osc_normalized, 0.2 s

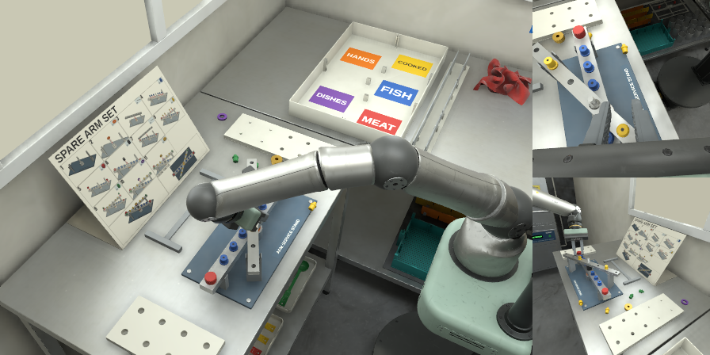R 545 228 150, -16 -64 -75, -97 25 0, 25. Camera 168 891 1089, 32 -60 -73, -88 -48 0

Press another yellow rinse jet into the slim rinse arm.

[-0.081, -0.229, -0.102, 0.098, -0.012, 0.038, 0.54]
